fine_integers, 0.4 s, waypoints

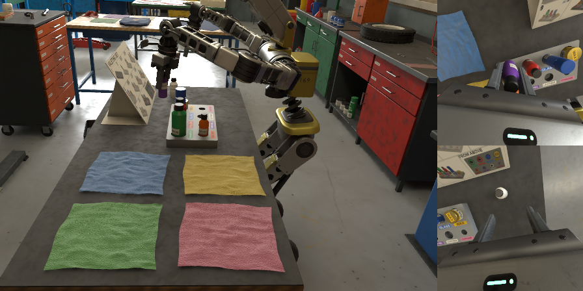R 453 -232 1044, 26 0 -97, 0 -100 0, 66. L 528 294 1047, 16 -8 -98, -49 -87 -1, 31. Base. Camera 422 1596 1474, -8 -89 -46, -100 6 6
45266,-23187,104373,31114,-25,4104,6622,52847,29422,104689,29880,-7833,2787,3148,0,0,0

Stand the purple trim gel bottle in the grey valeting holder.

45241,-23164,104408,31110,-27,4114,6622,39314,22743,103560,31173,-993,2806,2678,-15,0,-2
